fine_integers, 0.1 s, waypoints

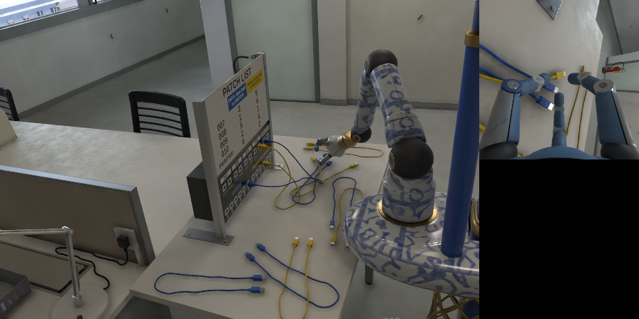R 438 -461 51, 71 -34 -62, -10 -92 39, 34, tips 0 -25 147, 21 12 146, -22 13 147. Base. Camera -5 1121 938, 41 -78 -47, -91 -40 -12
43764,-46076,5097,25080,966,10826,3389,0,-2491,14650,2143,1234,14645,-2174,1272,14684,0,0,0

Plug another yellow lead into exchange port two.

45891,-48416,4097,25066,849,10794,3156,0,-2292,14600,1897,1087,14543,-1874,1072,14584,46,-12,6
